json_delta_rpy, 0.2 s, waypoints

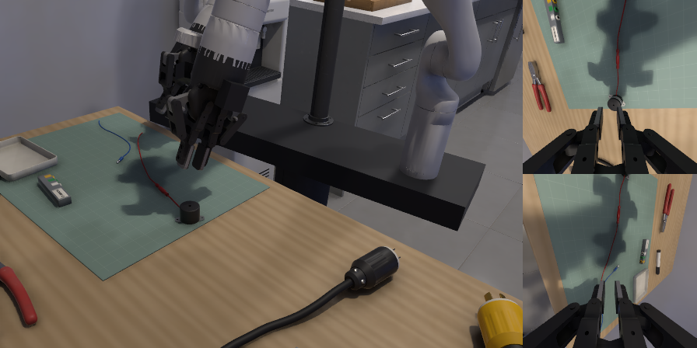R 518 -51 95, 64 -12 -76, 74 -15 65, 14. L 652 118 102, 32 -11 -94, -88 33 -34, 20. Camera 1126 511 418, -75 -44 -49, -54 84 7

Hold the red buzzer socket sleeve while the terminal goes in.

{"done": true}
